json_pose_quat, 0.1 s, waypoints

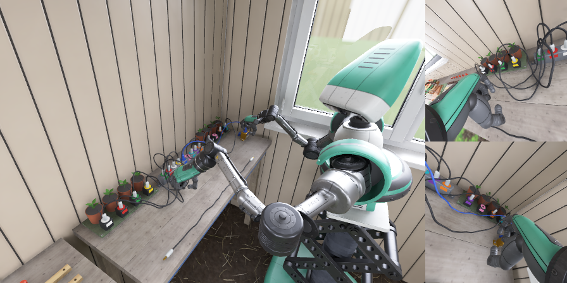R 561 -229 127, 18 -14 -97, 94 -26 21, 18, tips 17 24 107, 17 70 108, 6 43 74, -10 40 66, -21 39 59. L 573 358 131, 6 2 -100, -85 -52 -7, 18, tips 17 -24 107, 17 -70 108, 6 -44 74, -10 -40 66, -22 -39 60. Base. Camera 148 883 734, 43 -75 -50, -86 -51 3
{"right": {"position": [0.561, -0.229, 0.127], "rotation": [0.113, 0.793, 0.598, 0.029], "gripper": 0.018, "thumb": [0.017, 0.024, 0.107], "index": [0.017, 0.070, 0.108], "middle": [0.006, 0.043, 0.074], "ring": [-0.010, 0.040, 0.066], "little": [-0.021, 0.039, 0.059]}, "left": {"position": [0.573, 0.358, 0.131], "rotation": [0.026, -0.872, 0.487, -0.022], "gripper": 0.018, "thumb": [0.017, -0.024, 0.107], "index": [0.017, -0.070, 0.108], "middle": [0.006, -0.044, 0.074], "ring": [-0.010, -0.040, 0.066], "little": [-0.022, -0.039, 0.060]}, "base": [0.000, 0.000, 0.000]}

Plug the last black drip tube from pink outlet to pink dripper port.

{"right": {"position": [0.553, -0.210, 0.123], "rotation": [0.139, 0.753, 0.643, -0.026], "index": [0.016, 0.070, 0.108], "middle": [0.007, 0.043, 0.074], "ring": [-0.010, 0.040, 0.065]}, "left": {"position": [0.561, 0.404, 0.125], "rotation": [0.055, -0.852, 0.519, 0.045], "gripper": 0.020, "thumb": [0.016, -0.024, 0.107], "index": [0.016, -0.070, 0.108], "ring": [-0.010, -0.040, 0.065], "little": [-0.021, -0.039, 0.060]}}
